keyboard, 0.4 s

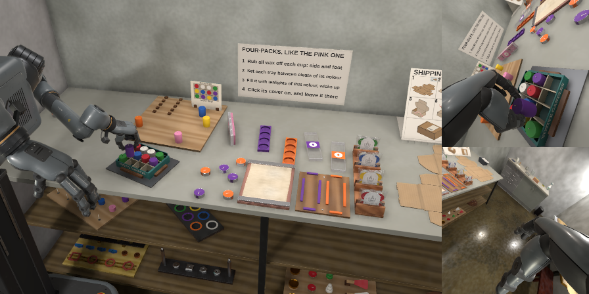R -324 566 634, 0 100 0, 98 0 -19, 96, tips 17 -13 122, 29 106 123, 6 107 125, -18 107 121. L -386 965 1370, -9 97 23, -86 4 -50, 17, tips 16 -23 123, 25 -67 125, 6 -45 65, -13 -42 57. Base. Camera 1883, -2 58 81, 100 3 0

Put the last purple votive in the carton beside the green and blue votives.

L> d1 f7 s3 x15
